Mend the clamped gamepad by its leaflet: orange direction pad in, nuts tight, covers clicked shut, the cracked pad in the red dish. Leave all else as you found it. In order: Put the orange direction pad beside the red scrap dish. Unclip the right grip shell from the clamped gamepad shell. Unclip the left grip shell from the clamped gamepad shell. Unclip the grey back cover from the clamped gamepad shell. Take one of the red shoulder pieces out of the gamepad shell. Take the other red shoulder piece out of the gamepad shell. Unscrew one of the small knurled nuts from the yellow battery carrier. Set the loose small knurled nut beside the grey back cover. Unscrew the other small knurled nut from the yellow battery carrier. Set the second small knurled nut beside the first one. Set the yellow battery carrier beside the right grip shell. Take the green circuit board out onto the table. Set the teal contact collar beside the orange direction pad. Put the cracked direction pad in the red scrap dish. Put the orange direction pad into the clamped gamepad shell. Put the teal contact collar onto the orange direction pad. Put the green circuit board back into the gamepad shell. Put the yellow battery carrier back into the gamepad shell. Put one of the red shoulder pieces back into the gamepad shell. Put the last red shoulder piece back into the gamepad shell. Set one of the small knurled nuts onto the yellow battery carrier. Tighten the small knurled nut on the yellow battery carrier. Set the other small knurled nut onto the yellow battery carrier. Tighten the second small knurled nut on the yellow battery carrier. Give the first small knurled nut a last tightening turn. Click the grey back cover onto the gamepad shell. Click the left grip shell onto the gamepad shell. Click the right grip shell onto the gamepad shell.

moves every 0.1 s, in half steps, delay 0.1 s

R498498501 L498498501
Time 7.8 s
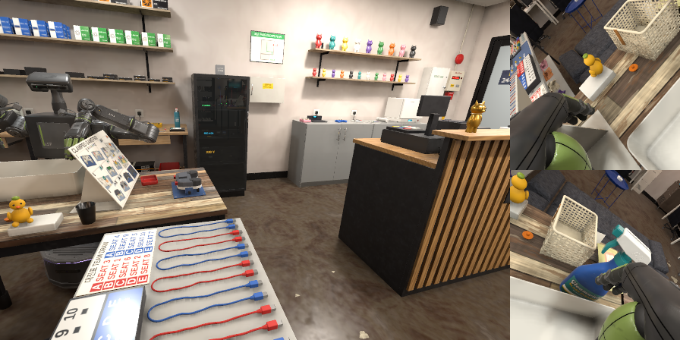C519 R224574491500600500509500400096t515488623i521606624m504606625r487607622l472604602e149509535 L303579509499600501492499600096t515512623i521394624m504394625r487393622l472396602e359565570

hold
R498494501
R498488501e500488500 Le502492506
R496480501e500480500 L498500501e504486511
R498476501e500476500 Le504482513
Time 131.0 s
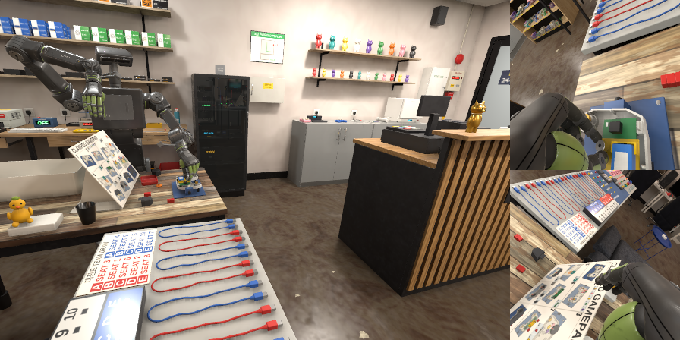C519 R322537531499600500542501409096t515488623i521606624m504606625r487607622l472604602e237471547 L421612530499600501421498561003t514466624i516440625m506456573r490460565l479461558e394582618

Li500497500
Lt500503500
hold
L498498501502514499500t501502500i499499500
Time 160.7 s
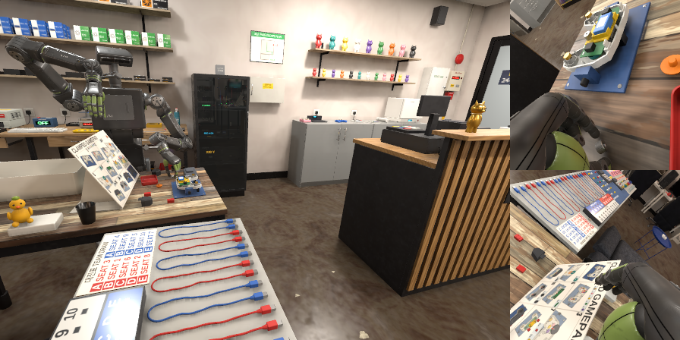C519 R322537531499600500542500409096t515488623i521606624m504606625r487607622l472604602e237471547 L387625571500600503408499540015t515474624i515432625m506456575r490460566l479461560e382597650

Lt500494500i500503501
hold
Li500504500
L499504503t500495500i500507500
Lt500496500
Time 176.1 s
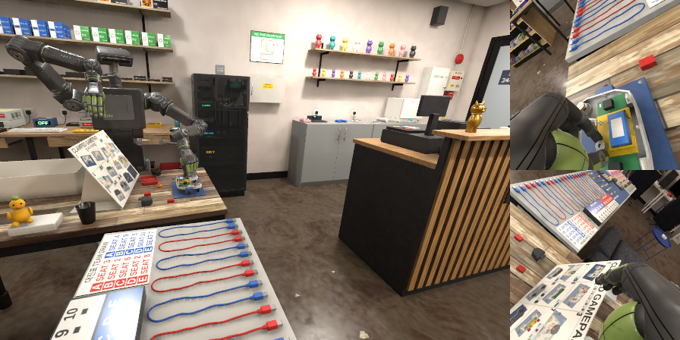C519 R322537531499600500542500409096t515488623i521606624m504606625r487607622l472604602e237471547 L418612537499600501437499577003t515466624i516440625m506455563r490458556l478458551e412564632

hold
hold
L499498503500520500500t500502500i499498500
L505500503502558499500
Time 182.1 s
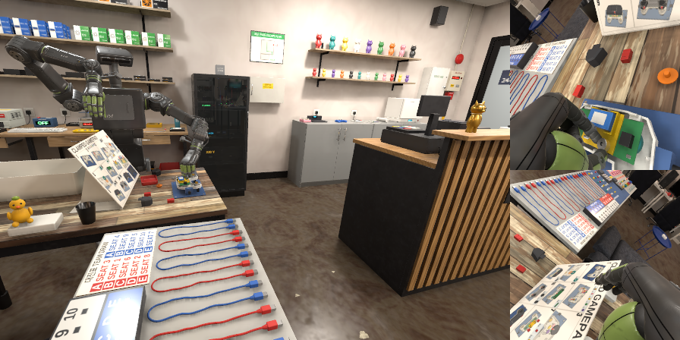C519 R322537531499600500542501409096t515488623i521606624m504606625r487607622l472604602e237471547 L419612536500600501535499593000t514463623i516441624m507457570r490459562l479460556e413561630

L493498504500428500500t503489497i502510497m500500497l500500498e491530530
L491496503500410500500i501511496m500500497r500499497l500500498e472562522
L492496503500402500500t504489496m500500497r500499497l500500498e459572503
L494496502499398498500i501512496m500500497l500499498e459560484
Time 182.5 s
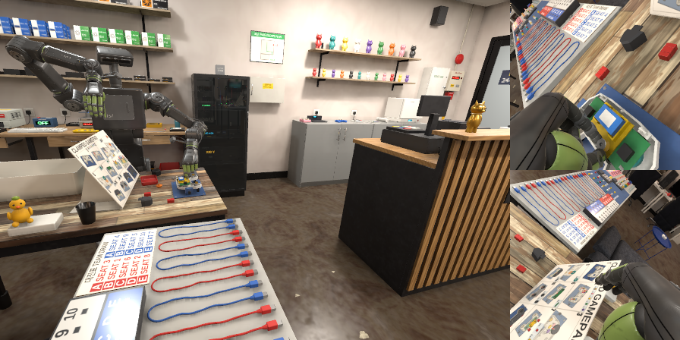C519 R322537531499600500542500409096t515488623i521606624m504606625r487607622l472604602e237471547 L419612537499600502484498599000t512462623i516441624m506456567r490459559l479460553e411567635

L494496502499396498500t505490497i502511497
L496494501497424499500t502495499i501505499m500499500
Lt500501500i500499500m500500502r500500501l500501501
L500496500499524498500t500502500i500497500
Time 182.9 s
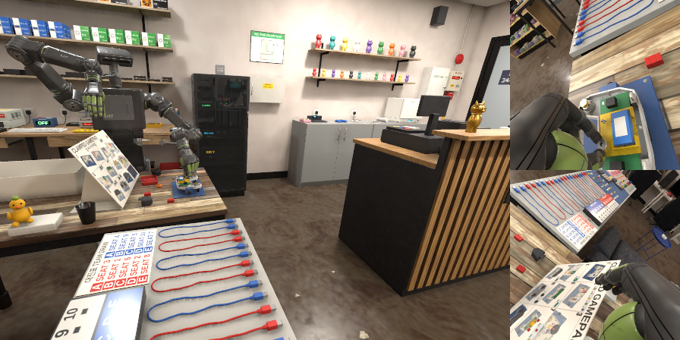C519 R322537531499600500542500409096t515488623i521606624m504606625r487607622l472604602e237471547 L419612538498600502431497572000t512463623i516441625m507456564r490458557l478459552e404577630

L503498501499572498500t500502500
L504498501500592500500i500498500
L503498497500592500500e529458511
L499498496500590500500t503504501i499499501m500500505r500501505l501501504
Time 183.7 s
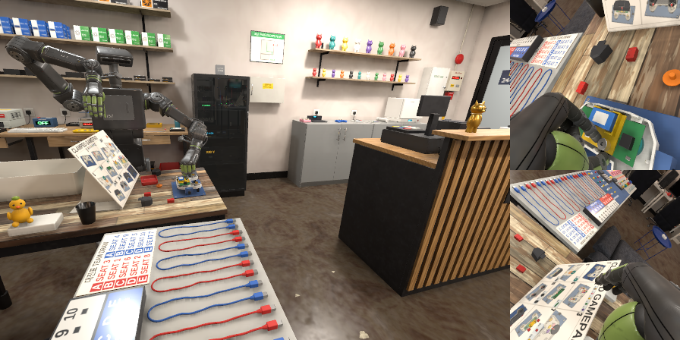C519 R322537531499600500542501409096t515488623i521606624m504606625r487607622l472604602e237471547 L419611536500600501534498594005t515467624i516439625m507457572r490460565l479461558e411566630

L495500504500456500500t502484495i502512495m500500497l501500497e491524522
L495498504500420500500i502513496l501499497e471556527
L495496504498404501500m500500497r500500497l501499498e462564517
L497496503497400499500m500500497l501500498
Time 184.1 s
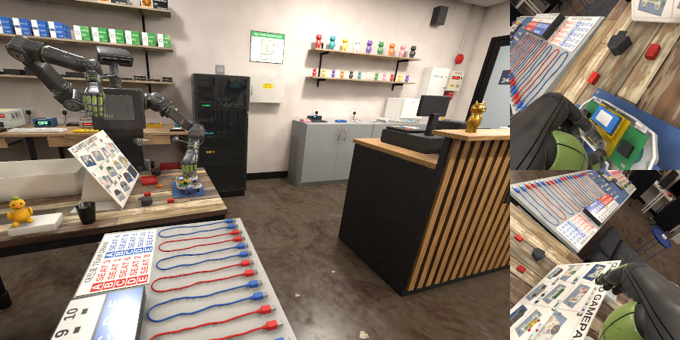C519 R322537531499600500542500409096t515488623i521606624m504606625r487607622l472604602e237471547 L419612537499600502498498600000t513463623i516441624m507457571r490460563l479461556e408572633

L496496501499398498500m500500497r500500497l500500498
L496494501499400498500t503491497i501509497
L496494501499432498500t501496499i500503499m500500501r500499500l500499500
L498494501499478498500t500501500i500499500r500500502l500500501
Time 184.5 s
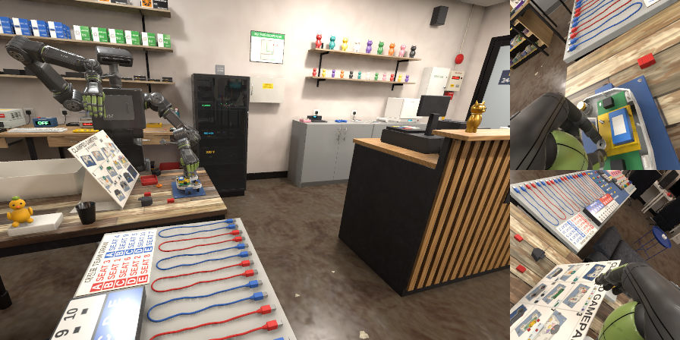C519 R322537531499600500542500409096t515488623i521606624m504606625r487607622l472604602e237471547 L419612538499600502434498575000t513463623i516441624m507456568r490460560l479460554e401581631

L503496501500534500500t500503500i500497500
L506498500500580500500i500497500
L506498498500598500500
L501496497500600500500t502503501i499499501m500500505r500500505l500501505
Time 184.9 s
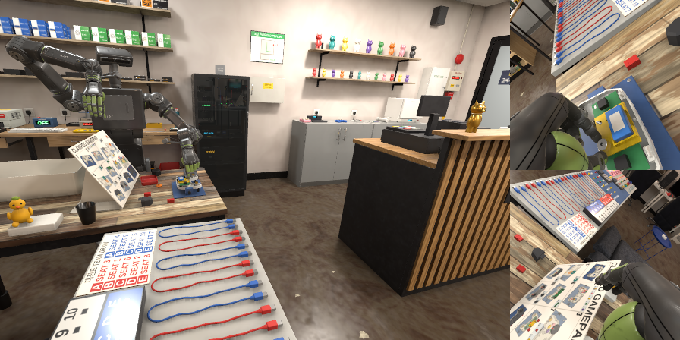C519 R322537531499600500542500409096t515488623i521606624m504606625r487607622l472604602e237471547 L420612538500600502462498592004t513466623i516439624m507456569r490460562l479460555e403579633

L497498497500600500500t503499500r500500504l500501504
L492498496500598500500t503492498i501506498m500500501r500500501l500500501
L491498499500568500500t502486496i502510496m500500497r500500497l501499497
Lt501486496i502512496
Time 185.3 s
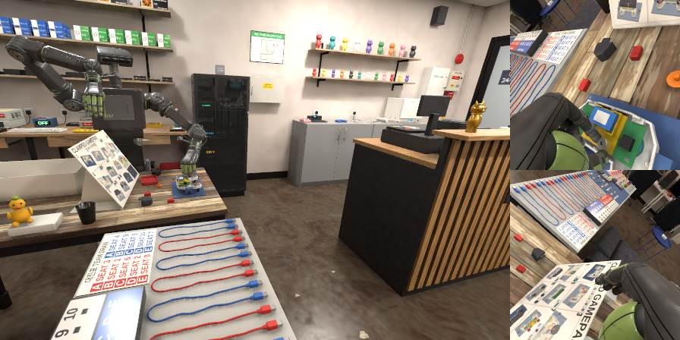C519 R322537531499600500542500409096t515488623i521606624m504606625r487607622l472604602e237471547 L419612537501600502531498595001t515464623i516440624m507456573r490460565l478461558e408571630

L495496504498476501500m500500497r500500497l501499498
L495496504498432501500m500500497r500500497l500500498e486532532
L495496504500408500500t504488496m500500497l500500498e473546526
L494496502500400500500i502512496m500500497r499500497l500500498
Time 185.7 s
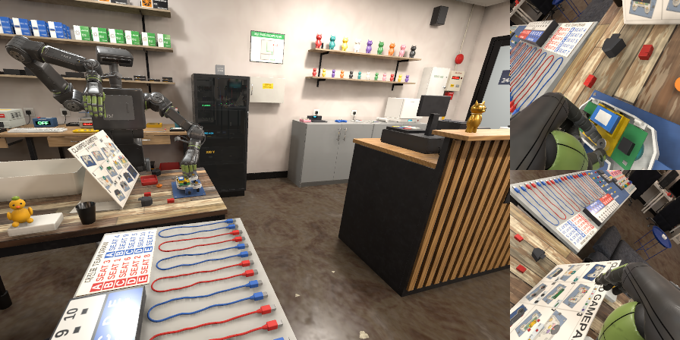C519 R322537531499600500542500409096t515488623i521606624m504606625r487607622l472604602e237471547 L419612537500600502506498600000t513462623i516441624m507456568r491460561l479460555e407573632

L494496502497398499500t505488496m500500497l500499498
L494496502497394499500m500500497r500499497l500499498
L496494499497416499500t503494498i501506498m500500499r500500499l500500499
L497494499499460498500t499500500i500499500m500500502r500500501l500501501
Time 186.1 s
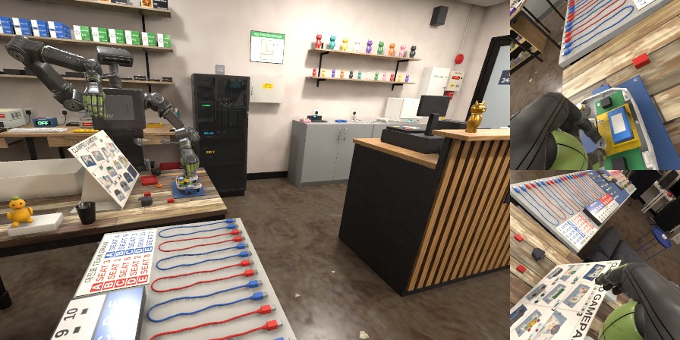C519 R322537531499600500542500409096t515488623i521606624m504606625r487607622l472604602e237471547 L419612538498600502437497578000t513462623i516441624m507456565r490459558l478459552e400581631

L498494501499490498500t500502500i500497500m500500502
Lt500502500i499497500
Li500498500
Li499500500
Li500501500
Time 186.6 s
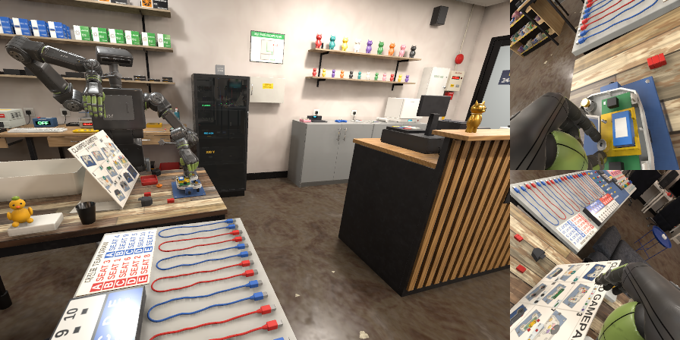C519 R322537531499600500542500409096t515488623i521606624m504606625r487607622l472604602e237471547 L419612538499600502430498572003t512465623i515438624m507456567r490460559l478460553e398583628

hold
L500496500500506500500
L502498499500542500500i500501500
L504500501500582500500
L504500501500598500500
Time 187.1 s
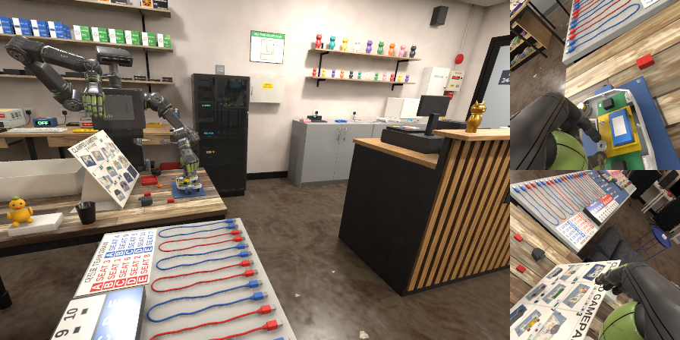C519 R322537531499600500542500409096t515488623i521606624m504606625r487607622l472604602e237471547 L419612538499600502447498585003t512466623i516439624m507456567r490460559l478460553e400582630

L501498497500600500500t503503501i500497501m499500508r500500507l501501506
L497498497500602500500i500498501
L492498496500598500500t502501501i500500501
L493498498498564501500t501496500i500502500m500500501
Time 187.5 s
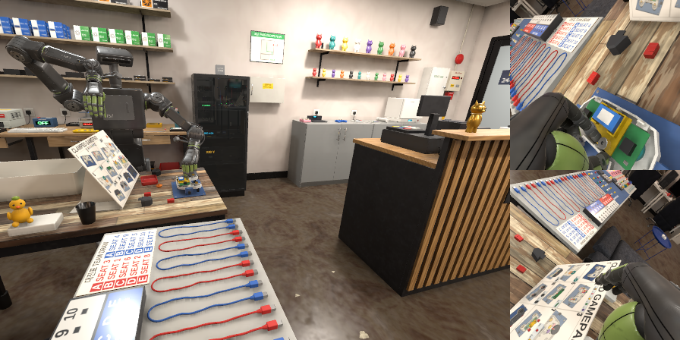C519 R322537531499600500542500409096t515488623i521606624m504606625r487607622l472604602e237471547 L420612537501600502518498598006t515468624i516438625m506457574r490460565l479461559e407574631

L494498500498518501500t501490498i501507498m500500498r500500498l500499498
L495498504500466500500t501485495i502513495m500500497r500500497l501500497e494516519
L497498505500426500500t500501500i500500501m500500501r500500501l500500501
L495498504498408501500t500503500r500500502l500500502
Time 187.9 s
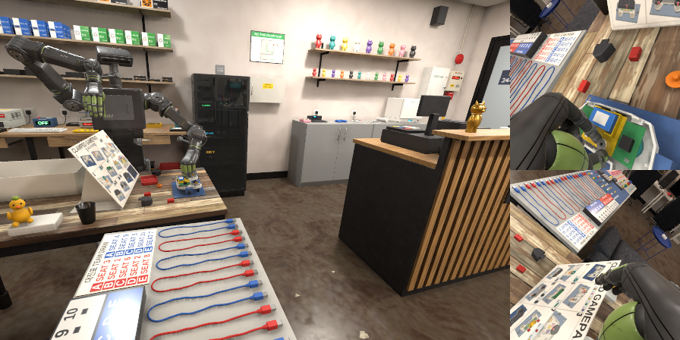C519 R322537531499600500542501409096t515488623i521606624m504606625r487607622l472604602e237471547 L419612537500600502519498598000t514463624i516441624m506456572r490460564l479461557e407573629

L495496504497402499500t501504501i499498501m500500502
L497498503499398498500t501503501
L498498501500396500500t501503500i499498500
L499498503499426498500t500504500i499495500
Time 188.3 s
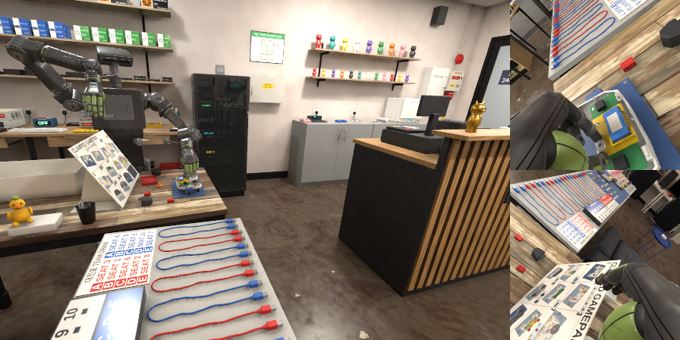C519 R322537531499600500542500409096t515488623i521606624m504606625r487607622l472604602e237471547 L419612538499600502448498586006t515468625i515439626m506456574r490460566l479461560e403579633

Lt500503500i499494500
L501498504500526500500t500503500
L505498503502572499500t501504500i500496500
L506498500502596499500t501503500
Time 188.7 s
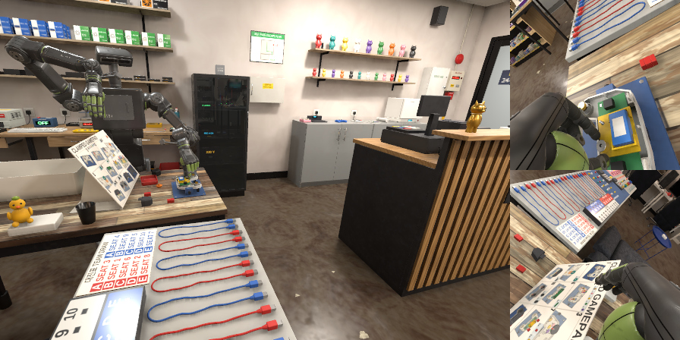C519 R322537531499600500542501409096t515488623i521606624m504606625r487607622l472604602e237471547 L419612538499600502443498582011t515471624i515434625m506456575r490460566l479461560e400581630

L503500497500600500500t500499500i499499500
L499500496500600500500t500496500i500503500
L492498496500600500500t500491498i501508498m500500498r500500498l500500498e509476463
L490498497501576502500t501488497i502512497m500500497r500500497l501500497
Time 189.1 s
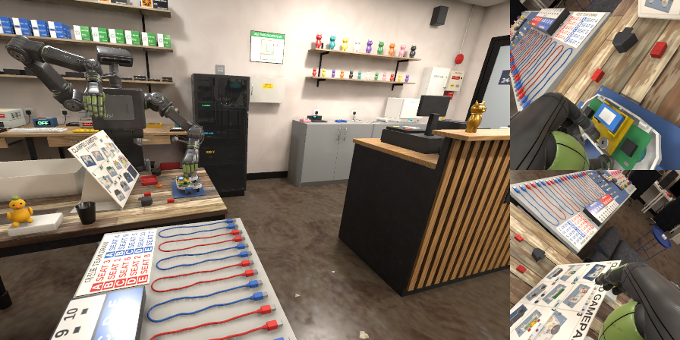C519 R322537531499600500542500409096t515488623i521606624m504606625r487607622l472604602e237471547 L420612537501600502512498599010t515470624i515435625m506456574r490460566l479461560e407574632

L493498498499536503500t501486496i502514496m500500497r500500497
L496496501498486501500m500500497r500500497l501499497
L496496506499440498500t502489497m500500497r500500497
L496496506499412498500t503489497i502510497m500500497l500500498
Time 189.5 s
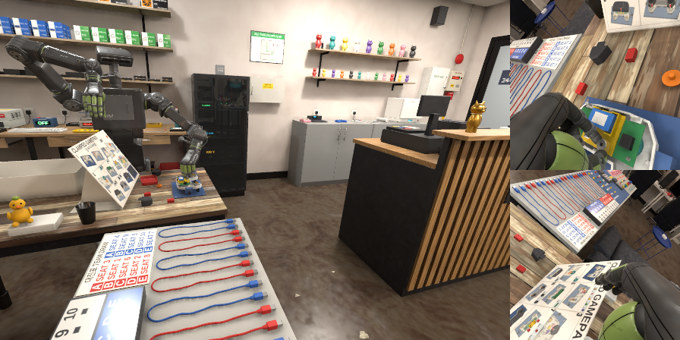C519 R322537531499600500542501409096t515488623i521606624m504606625r487607622l472604602e237471547 L419612537500600501525499597000t514464623i516441624m506456570r490460562l479460556e407572629

L495496504498404501500i502511496m500500497r500500497l500500498
L494496502498400501500t504489497i502512496m500500497l500500498
L494496502498396501500m500500497r500499497l500499498
L494496502497410499500t502493498i501507498m500500499r500500499l500500499
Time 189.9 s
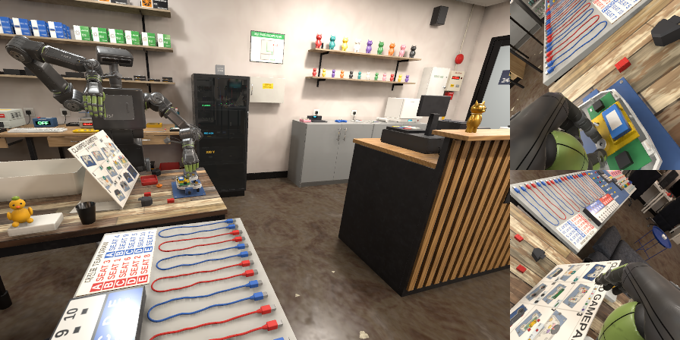C519 R322537531499600500542500409096t515488623i521606624m504606625r487607622l472604602e237471547 L419612538499600502455498589000t514463623i516441624m507456567r490460559l479460553e404577633

L496496501499452498500t500499500i500501500m500500501r500500501l500500501
L500496500499502498500t500502500i500498500m500500502
L504498499500554500500t501503500i500497500
L504498501502588499500
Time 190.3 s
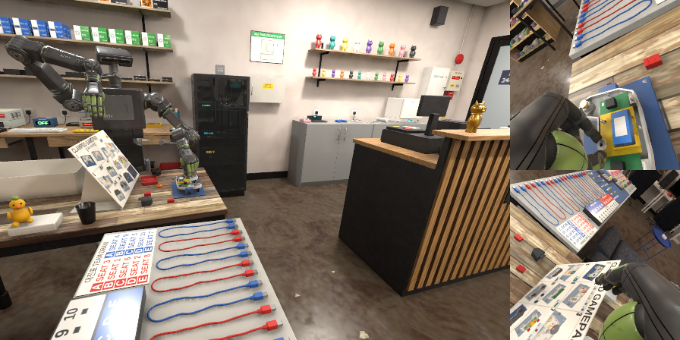C519 R322537531499600500542500409096t515488623i521606624m504606625r487607622l472604602e237471547 L419612538499600501438498578002t513465624i516440625m507456567r490460560l478460554e400581630

L504498499500600500500
L501498496500600500500t501501501i499497501m500500507r500500506l500501506
L497498497500598500500t502495499i500503499m500500505r500500505l501501505
L492498496500588500500t502491498i501507498m499500500r500499501l501500501
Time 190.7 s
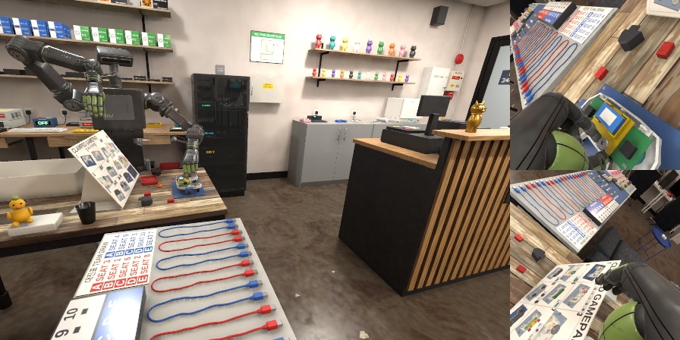C519 R322537531499600500542500409096t515488623i521606624m504606625r487607622l472604602e237471547 L420612537500600502505498600005t514467624i516438625m507457571r490460563l478461557e407573633

L491498499500552500500t502487496i502511497m500500497r500500497
L494496500500508500500t502488496i502511497m500500497
L493496504500458500500i501509497m500500497r500500497l500500498
L494496506498422501500t503487496i501510497m500500497r500500497l500500498e487532536
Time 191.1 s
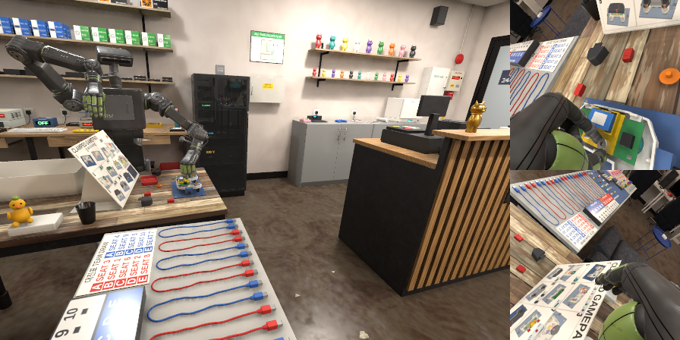C519 R322537531499600500542501409096t515488623i521606624m504606625r487607622l472604602e237471547 L419612536500600502530498595000t514463623i517442624m507456569r491460561l479460556e408570628

L493496504498404501500m500500497l500499498e475542525
L492496503497400499500m500500497r499499497l500499498
L494496502497398499500t505489496i502511496m500500497l500499498
L494496500497400499500t504491497i501508497
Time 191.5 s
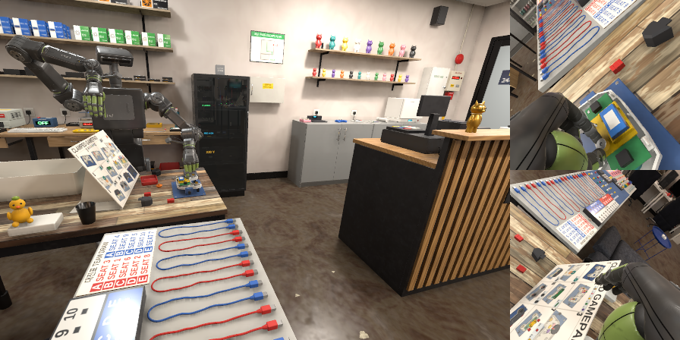C519 R322537532499600500542500409096t515488623i521606624m504606625r487607622l472604602e237471547 L419612538499600502463498593000t512462623i516441624m507456566r490459558l479459553e404577634

L496494499497432499500t502497499i501503499m500500501r500500501l501500500
L498494501499478498500t500501500i500499500l500500501
L502496499499534498500t501503500i500497500r501501501
L504496501500578500500i499497500m500500501
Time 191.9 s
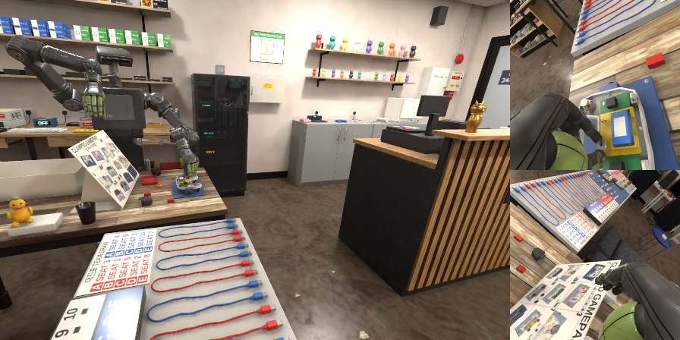C519 R322537531499600500542501409096t515488623i521606624m504606625r487607622l472604602e237471547 L419612538499600502434498575001t512464623i516440624m507456566r490459558l478459553e399582629

L504496501500596500500t501501500l501501501
L503496497500600500500t502504501i499499501m500500508r499500507l501502506
L499498496500598500500t503498500i500501500r499500507
L492498496500596500500t503492498i501506498m500500503r499499503l500500502
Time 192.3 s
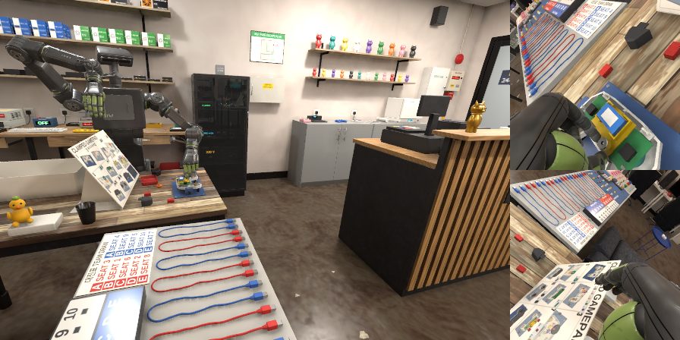C519 R322537531499600500542500409096t515488623i521606624m504606625r487607622l472604602e237471547 L420612537500600502498498600005t514467624i515438625m507457570r490460562l479461557e406575633

L491498499500568500500t502487497i502509497m500500497r500500497l501500497
Lt502488496i502511497m500500497r500500497l501500497
L492496503498478501500m500500497r500500497l501499498
L493496504498432501500t502489496m500500497r500500497l500500498
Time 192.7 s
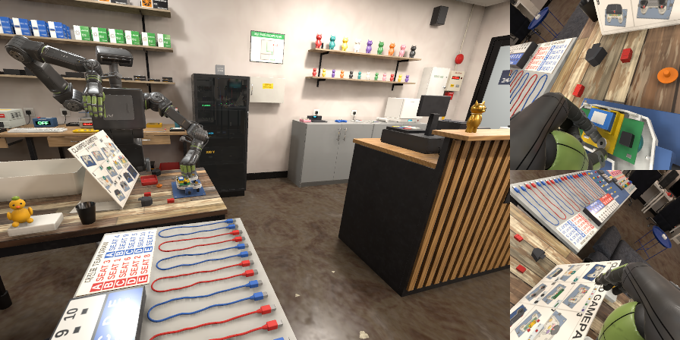C519 R322537531499600500542501409096t515488623i521606624m504606625r487607622l472604602e237471547 L420612537500600501534498594000t514462623i516441624m507456570r490460562l479461556e408571628

L493496504498408501500t503488496l500500498e476544529
L492496503497398499500i502511496m500500497r500499497l500500498e461554509
L492496503499394498500m500500497l500499498e458548489
L494496500499394498500t505489497i501511496
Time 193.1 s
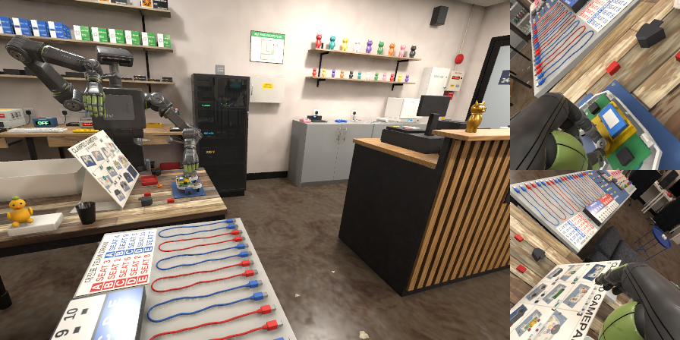C519 R322537532499600500542500409096t515488623i521606624m504606625r487607622l472604602e237471547 L419612538500600502468498595000t513462623i517441624m507456566r490460558l479460553e404578633

L496494499497422499500t502495499i500505499m500500499
L496494501497464499500t500500499i500499500m500500502r500501501l500501501
Lt500502499i500497500
Li500497500
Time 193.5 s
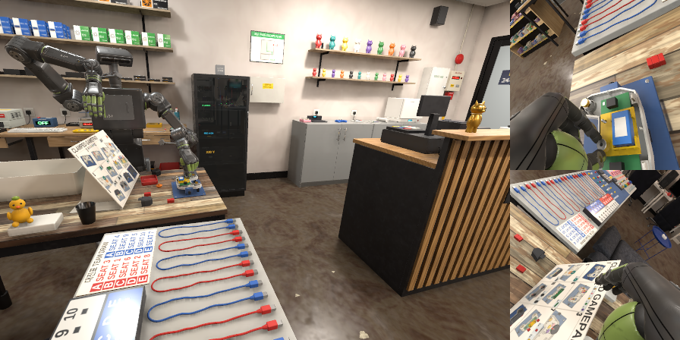C519 R322537531499600500542501409096t515488623i521606624m504606625r487607622l472604602e237471547 L419612538499600502430498572000t512463623i516440624m507456566r490460558l478460553e397584629

Lt501501500
Li500501500
hold
Li500501500
L500498500500510500500
L503498501500548500500
